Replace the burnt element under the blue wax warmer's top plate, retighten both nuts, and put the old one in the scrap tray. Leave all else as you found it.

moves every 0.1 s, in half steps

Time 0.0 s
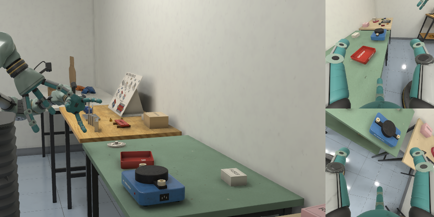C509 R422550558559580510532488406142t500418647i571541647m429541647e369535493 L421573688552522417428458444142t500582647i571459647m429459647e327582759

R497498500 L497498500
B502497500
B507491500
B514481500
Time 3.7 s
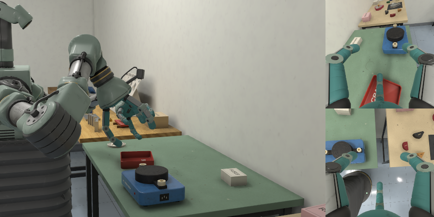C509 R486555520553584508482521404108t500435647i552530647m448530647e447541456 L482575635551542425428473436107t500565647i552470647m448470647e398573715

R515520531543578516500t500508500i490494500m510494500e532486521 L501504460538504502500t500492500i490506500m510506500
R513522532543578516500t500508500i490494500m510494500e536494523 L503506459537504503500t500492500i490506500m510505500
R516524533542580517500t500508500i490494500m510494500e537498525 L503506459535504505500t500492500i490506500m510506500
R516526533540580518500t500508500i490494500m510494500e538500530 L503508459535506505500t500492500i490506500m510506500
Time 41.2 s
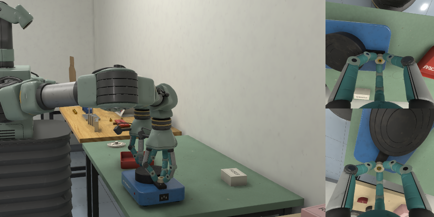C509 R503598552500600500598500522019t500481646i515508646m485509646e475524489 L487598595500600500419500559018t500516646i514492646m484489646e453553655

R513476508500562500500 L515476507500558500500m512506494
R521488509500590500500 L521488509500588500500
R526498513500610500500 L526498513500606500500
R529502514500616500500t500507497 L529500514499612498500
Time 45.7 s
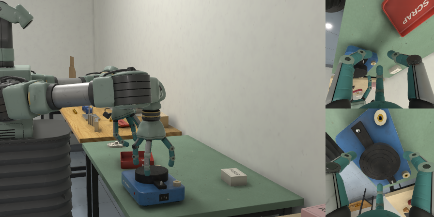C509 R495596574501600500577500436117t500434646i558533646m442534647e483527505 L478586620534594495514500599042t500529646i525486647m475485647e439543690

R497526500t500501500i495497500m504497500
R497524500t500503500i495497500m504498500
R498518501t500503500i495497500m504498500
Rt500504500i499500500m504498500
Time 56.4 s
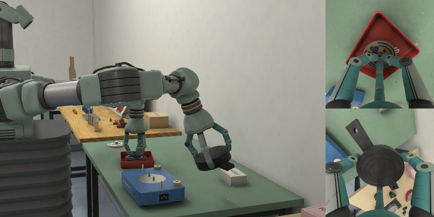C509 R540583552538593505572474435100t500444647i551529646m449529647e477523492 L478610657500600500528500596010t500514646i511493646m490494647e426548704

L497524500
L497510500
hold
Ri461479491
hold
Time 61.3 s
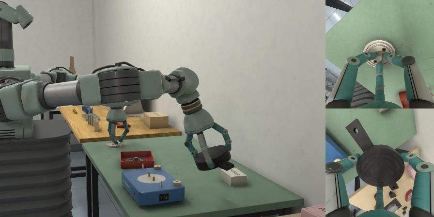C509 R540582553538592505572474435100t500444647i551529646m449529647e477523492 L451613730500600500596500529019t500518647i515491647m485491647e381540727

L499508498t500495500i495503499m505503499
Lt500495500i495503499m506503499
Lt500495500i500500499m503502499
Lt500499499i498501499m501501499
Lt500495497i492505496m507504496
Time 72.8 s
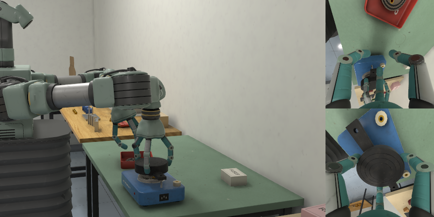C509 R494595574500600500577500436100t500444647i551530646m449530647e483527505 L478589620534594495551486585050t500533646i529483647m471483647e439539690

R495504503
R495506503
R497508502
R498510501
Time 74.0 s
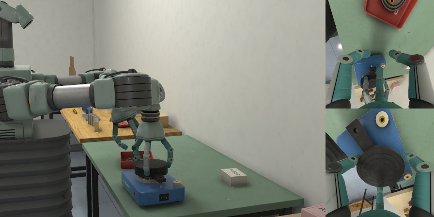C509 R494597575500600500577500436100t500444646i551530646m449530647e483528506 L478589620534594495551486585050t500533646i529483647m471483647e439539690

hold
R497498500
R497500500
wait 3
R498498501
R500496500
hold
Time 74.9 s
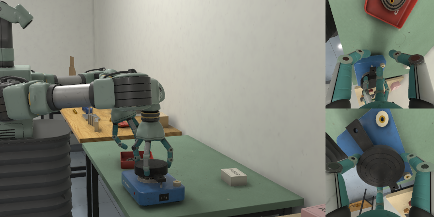C509 R494597574500600500577500436100t500444646i551529646m449530647e483528506 L478589620534594495551486585050t500533646i529483647m471483647e439539690

R496494498
R494492499
R496494501
R498498501
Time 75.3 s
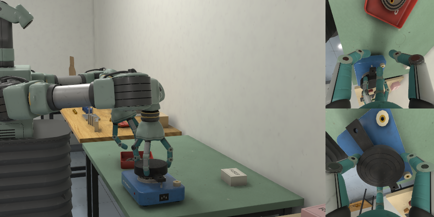C509 R494597574500600500577500436100t500444646i551530646m449530647e483528505 L478589620534594495551486585050t500533646i529483647m471483647e439539690

R498500501
R497502500
R497502500
hold
R496500501
R497498502t501527496i461479491
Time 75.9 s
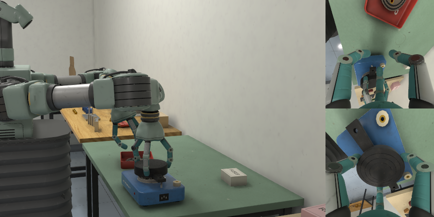C509 R494597574500600500577500436100t500444646i551530646m449530647e483528505 L478589620534594495551486585050t500533646i529483647m471483647e439539690

R498496504
hold
R498494501
R501494502
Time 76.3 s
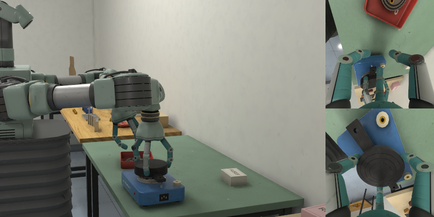C509 R494597575500600500577500436100t500445646i551530646m449530647e483528506 L478589620534594495551486585050t500533646i529483647m471483647e439539690

hold
R500492500
hold
R499496498
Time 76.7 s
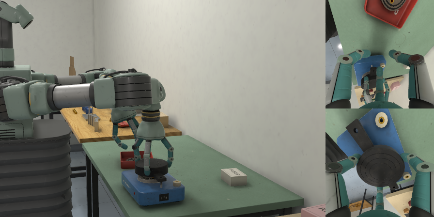C509 R494597575500600500577500436100t500445646i551530646m449530647e483528506 L478589620534594495551486585050t500533646i529483647m471483647e439539690

R497500500
R497502500
R497502500
R497502500
hold
R497500500
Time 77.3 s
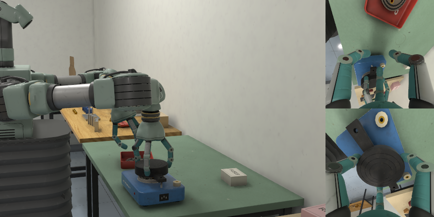C509 R494597575500600500577500436100t500445646i551530646m449530647e483528506 L478589620534594495551486585050t500533646i529483647m471483647e439539690

R498498497
R497496495
hold
R496494498
hold
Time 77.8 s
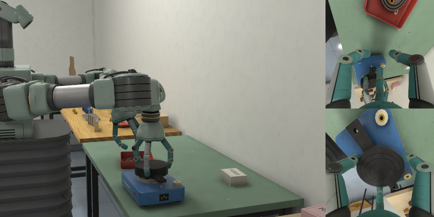C509 R494597574500600500577500436100t500445646i551530646m449530647e483528505 L478589620534594495551486585050t500533646i529483647m471483647e439539690

R497494500
R497498500
R498500501
R498502501
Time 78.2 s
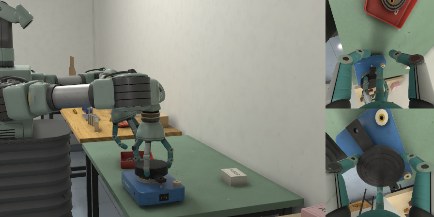C509 R494597574500600500577500436100t500445646i551530646m449530647e483528505 L478589620534594495551486585050t500533646i529483647m471483647e439539690

R497502500
R497502500
R497500500
R496502501
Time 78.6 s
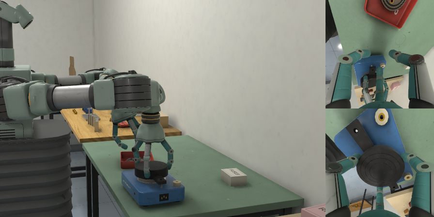C509 R494598574500600500577500436100t500445646i551530646m449530647e483529505 L478589620534594495551486585050t500533646i529483647m471483647e439539690

hold
R496502501500498500500
R497500500
R497502500501498502500
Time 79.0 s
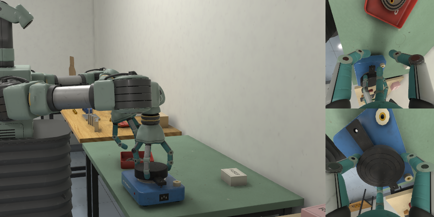C509 R494599574500600500577500437100t500445646i551530646m449530647e483529505 L478589620534594495551486585050t500533646i529483647m471483647e439539690

R497500500501498502500
R498502501
R498502501
R497502500502500499500
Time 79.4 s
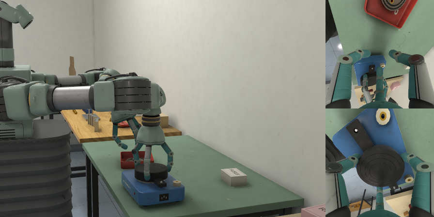C509 R494600574499600501578501437100t500445646i551530646m449530647e483530505 L478589620534594495551486585050t500533646i529483647m471483647e439539690

R497500500
R497500500
R497500502501500502500
R497502502501502502500
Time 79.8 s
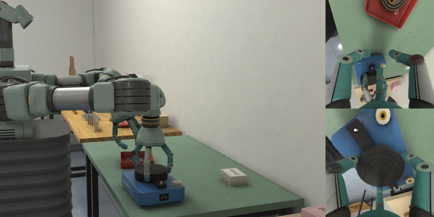C509 R494601574499600502578502437100t500445646i551530646m449530647e483531504 L478589620534594495551486585050t500533646i529483647m471483647e439539690

R498502501
R497502500
R497502500
hold
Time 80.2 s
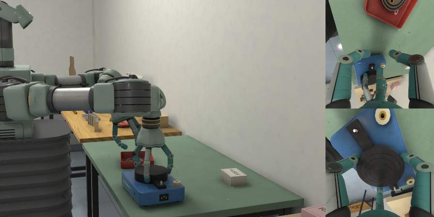C509 R494602574499600502577502436100t500444646i551530646m449530647e483531504 L478589620534594495551486585050t500533646i529483647m471483647e439539690

R497502500497500500500
R497502500494500499500
R498502501492498499500
R497502502490498497500
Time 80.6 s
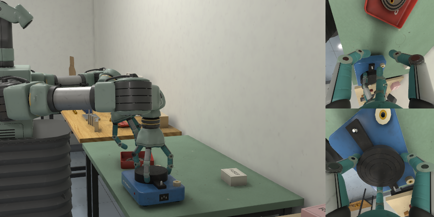C509 R494602574500600499577499437100t500445646i551530646m449530647e483531506 L478589620534594495551486585050t500533646i529483647m471483647e439539690

R498500501
R497500500497500500500
R497496500500500500500
hold
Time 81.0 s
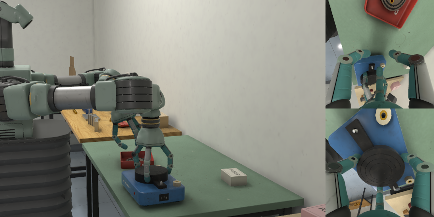C509 R494602574500600498578498437100t500445646i551530646m449530647e484530507 L478589620534594495551486585050t500533646i529483647m471483647e439539690

hold
R498498501
hold
Rt501517499i474485497m525488498
Rt500504500i494496500m506497500
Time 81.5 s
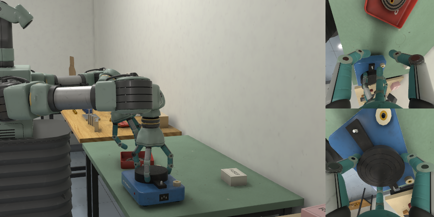C509 R494602574500600498578499437100t500445646i551530646m448530647e484530507 L478589620534594495551486585050t500533646i529483647m471483647e439539690

R497496500t500499500i501500500m499500500
Rt500498500i502501500m498501500
R497490500t500497500i502502500m497502500
R498482501500500500500t500494500i504502500m496503500
R498472501502500499500t500490500i507503500m493504500
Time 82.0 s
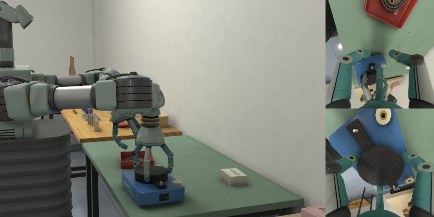C509 R494601574500600497578498437108t500441646i554532646m445532647e484529507 L478589620534594495551486585050t500533646i529483647m471483647e439539690

R498462501503500500500t500492500i504502500m496502500
R497458500503500500500i502500500m499500499
Rt500499500
R497484500
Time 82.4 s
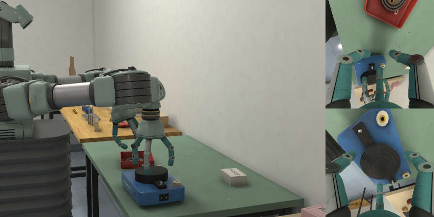C509 R494596574500600499578499437119t500433646i558534646m442534647e483526506 L478589620534594495551486585050t500533646i529483647m471483647e439539690

hold
hold
hold
R500496497502502499500t500506500i494497500m506497500
R504494495502506499500t500512500i489494500m511493500
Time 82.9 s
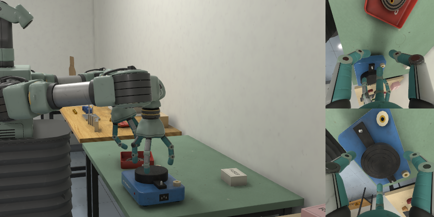C509 R494595574500600499578499437116t500434646i558533646m443533646e483526506 L478589620534594495551486585050t500533646i529483647m471483647e439539690

R509492491502512499500i489494500m512493500
R514490488500516500500t500508500i489494500m511493500
R519490482500520500500t500504500i489494500m511494500 L504498495500500503500
R524492478500524500500t500504500i489494500m511494500 L509498489501500504500
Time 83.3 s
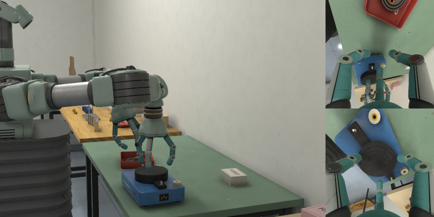C509 R496594572500600500573500432090t500445646i546527646m455526646e482526504 L478589620534594495551486585050t500533646i529483647m471483647e439539690

R530496474500530500500t500506500i489494500m511494500 L519500479501500509500
R535500470500534500500t500508500i490494500m510494500 L528502470502500513500
R539502465500538500500t500511500i491494500m508495500 L538502461501500519500
R541506461499540498500t500512500i496498500m504498500 L545504453502500523500
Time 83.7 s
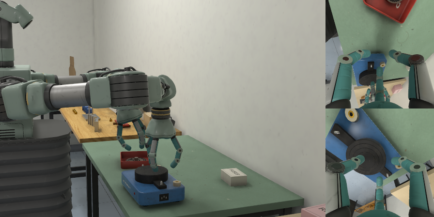C509 R502594568500600500559500419067t500452646i534520646m467519646e481527501 L481589617528596496552488585050t500533646i529483647m471483647e444538684

R541506464499540498500t500512500i496498500m503498500 L554506445503500525500
R537506466499538498500t500502499i496498499m504498499 L558510440504500527500
R534504471500532500500t500509497i484490495m516491495 L556514441503500525500
R529504475502528499500t500502500i498499500m502499500 L551518447503500522500
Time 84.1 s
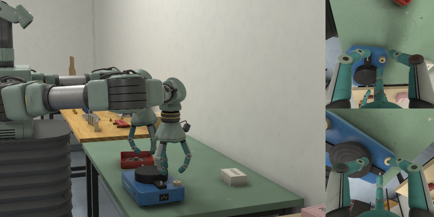C509 R510595561500600499536500407048t500463646i526515645m474515645e480528498 L492592605510599498553496585050t500533646i529483647m471483647e451537667

R522502479502524499500t500513497i489494496m511494496 L542520458502500516500
R517500486499520498500t500500502i507504503m492505503 L531518468502500510500
R512500489499514498500 L521514478500500507500
R508500494499510498500 L514510485501500504500
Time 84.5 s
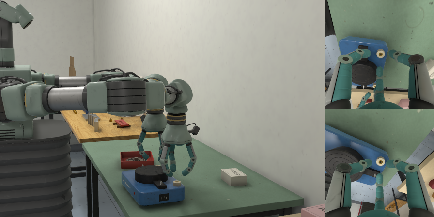C509 R514596557500600500524500403042t500469646i524514646m475514646e480529496 L499595599501600500553500585050t500533646i529483647m471483647e455537655

R504498495500506500500m496502501 L507504493
Ri502501500
L497498500500500500500
hold
hold
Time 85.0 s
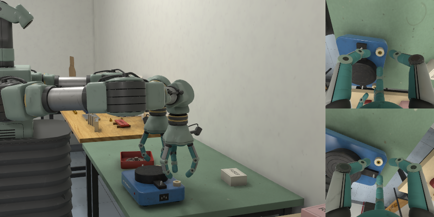C509 R515596557500600500521500402049t500467647i528516647m472516647e479529496 L500596597500600500553500585050t500533646i529483647m471483647e455538652

R497502502t500505500i496498500m504498500 L497502502t500496500i496502500m504502500
R495508503 L495506503t500495500i495503500
R495516503t500505500i496497500m504497500 L495514506m504502500
R495520503t500505500i496497500m504497500 L495520506t500495500i495503500m504503500
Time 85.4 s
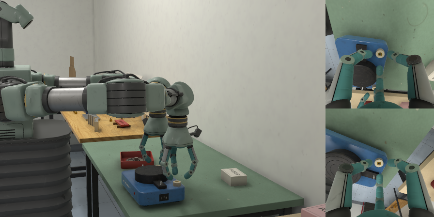C509 R515598557500600500521500402040t500472647i525514647m475514647e480530496 L500598598500600500553500585041t500528646i524486647m475485647e455539653

R497524502t500505500i496497500m504497500 L496524505t500495500i495503500m504503500
R497522502t500505500i495498500m505498500 L497522502t500495500i495503500m504503500
R498518501t500505500i495498500m505498500 L497518502t500495500i495503500m504502500
R498512501t500505500i495498500m505498500 L496512501t500495500i495503500m504502500
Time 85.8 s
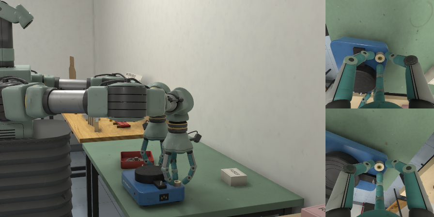C509 R515603557500600500521500402028t500479647i519511647m480511647e480533497 L500602598500600500553500585029t500522646i519489647m479488647e455542653

Rt500505500i496497500m504497500 L496506501t500495500i495503500m504502500
R497502502t500505500i496497500m504497500 Lt500495500i495503500m504502500
Rt500505500i495497500m505497500 Lt500495500i495503500m505502500
Rt500500499i498499500m501500500 L498498501t500501500i499501500m502501500
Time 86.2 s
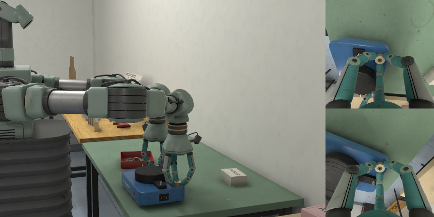C509 R515603557500600500521500402021t500483647i516509647m484510648e480534497 L499603598500600500553500585021t500518647i515491648m483490647e455542653

Rt500503498i495497497m505497497 Lt500497498i495503497m504503498
R497498500t500507497i491495495m509494495 Lt500494496i491505494m508505495
Rt500509497i490495495m510493495 Lt500490496i488506493m511506494
Rt500507497i493496496m508495496 Lt500493497i491505495m509505495
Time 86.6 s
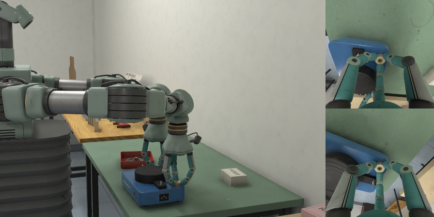C509 R515603557500600500521500402019t500483647i515509646m484509647e480534497 L500603598500600500553500585019t500517646i514492646m483491646e455542653

Lt500495498i493504497m508504497
R497494502500498500500 Lt500495498
R497486502500490500500 L497488502500492500500
R497474502500476500500 L497476502500480500500
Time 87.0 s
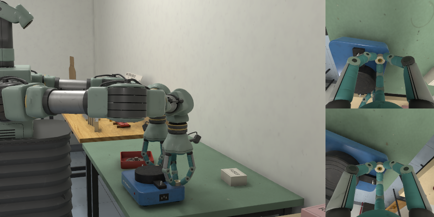C509 R515602557500600500524500403019t500483646i515509646m484509647e480533497 L499603598500600500551500586019t500517646i514492646m483491647e455542653

R494458499500454500500 L496458501500458500500
R490448497500432500500 L492448499500438500500
R484448494499412498500 L483450497500418500500
R476460490499400498500 L475460496500404500500
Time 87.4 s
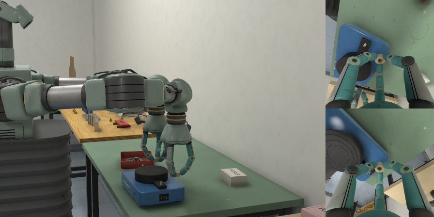C509 R513595556500600500562500422019t500483646i515509646m484510647e479527496 L498595598500600500515500599019t500517646i514492646m483491647e455539653

R469474487500394500500t500507497i492495496m509494495 L468474493500398500500t500494498i491504496m509505496
R464486484498392501500t500508496i491494495m510493494 L463484492500396500500t500493497i490505495m510506495e500524503
R461492483498392501500t500509496i490494495m511493494 L460494492500394500500t500492496m511506494e500536500
R461496483498392501500 L460496492500396500500
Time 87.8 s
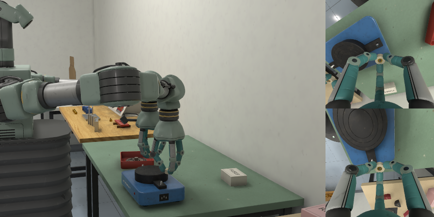C509 R508592553501600500597499476019t500483646i515509646m485509646e476523492 L492592596500600500453500588018t500517646i514492646m483491646e455542655

R465498485500404500500m510493495 L465498493500406500500i490505495
R471498486500420500500 L471498494500424500500
R480498492500450500500 L480500497500452500500
Lt500494498i491505496m509506496
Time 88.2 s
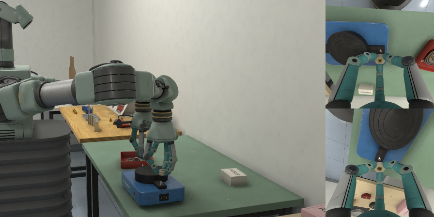C509 R503593551501600500598499519019t500483646i515509646m484509646e474522488 L488593595500600500422500562018t500517646i514492646m484491646e454547655

R496498501 L496498501t500495499i493503497m507505497
hold
Lt500495498
Lm508504496
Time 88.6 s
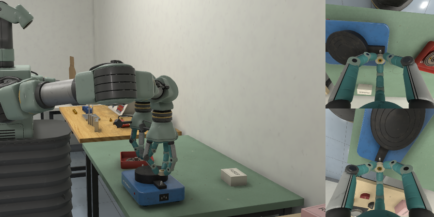C509 R503593551500600500598500521019t500483646i515509646m484509646e474522488 L488593595500600500420500560019t500517647i514492646m483491646e454547655

L496496501500500500500
L496498501
R497502502 L496502501
R495504503 L496506501
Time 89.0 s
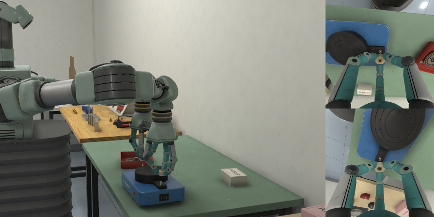C509 R503593551500600500598500521019t500483646i515509646m484509646e474522488 L487593595500600500420500560019t500517646i514492646m483491646e454547655

R495508506 L493508500
R495508506 L493508500
R495510506 L493508500
R495510503 L494510502
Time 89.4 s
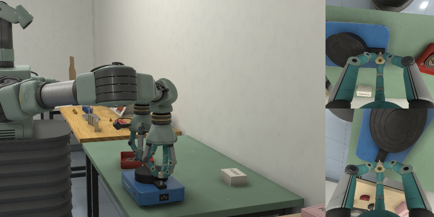C509 R503595552500600500598500521019t500483646i515509646m484509646e475523488 L487595595500600500420500560019t500517646i514492646m483491646e454549655

R495510503 L496510501
R497508502 L497510502
R498508501 L498510501
R497510500 L497510502
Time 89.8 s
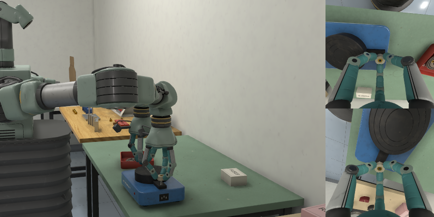C509 R503597552500600500598500521019t500483646i515509646m484509646e475524489 L487597595500600500420500560019t500517646i514492646m483491646e454550656

R497510500 L497510502
R497510500 L497510502
R498508501i491493496m510492495 L497510500
R498508501 L497508500
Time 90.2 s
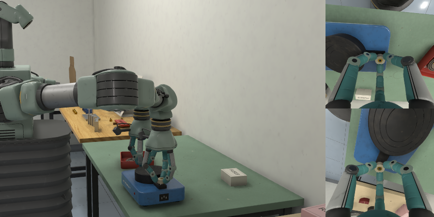C509 R502600552500600500598500521019t500483646i515508646m484509646e475525489 L487600595500600500420500560019t500517646i514492646m483491646e453552656

R497504502
hold
Rt500506497i494496497m507494496 Lt500493497i493505496m509505496
Rt500507497 Lt500494497i494504497m508504496
Rt500508497i492495496m508493496 Lt500493497i493504497m509505496
R498498501500502500500t500509496i491494495m510492494 L498498501500504500500t500492497i491505496m511506495
R498498501500522500500 L497498502500524500500t500492496i491505495
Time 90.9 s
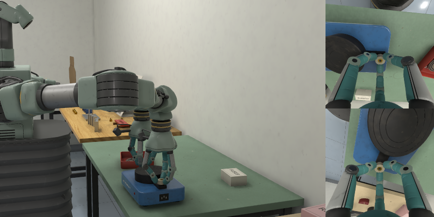C509 R502600552500600500598500521019t500483646i515509646m484509646e475526489 L487600595500600500420500561019t500517646i514492646m483491646e453552655

R498498501500548500500 L497498502500548500500
R498498501500578500500m510492495 L497498502500576500500
R498498501500600500500 L497498502500598500500t500495498i495504498m509504497
R498498501500620500500 L498498504500620500500
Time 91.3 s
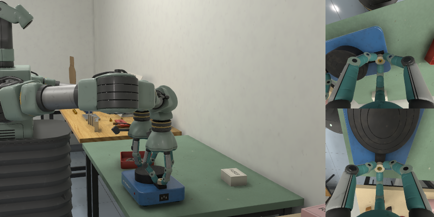C509 R503600552500600500598500481019t500483646i515508646m484509646e475527489 L486600595500600500450500587019t500517646i513492646m483491646e454549656

R498498501500634500500 L498498504500636500500
R497498500502644499500 L498500504498644501500m509503496
R497498500502648499500 L500500503498646501500
R496498501500648500500e502518499 L500500503500646500500t500492497i492504496m510504495e501472502
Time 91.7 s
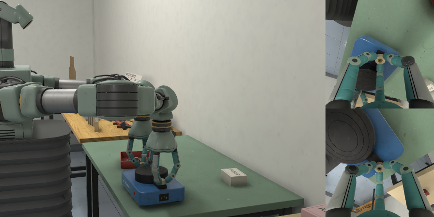C509 R503600552500600500551500414019t500483646i515508646m484509646e475531487 L487600595500600500531500595019t500518646i514492647m483491646e454542658

R497498502500648500500e503528500 L500500503500648500500t500492496i491505495m510505495
R498498501500648500500 L500498503500648500500t500491496i490505495m511506495
R498498501500648500500 L501498502500648500500
R498498501500646500500 L500498500500648500500
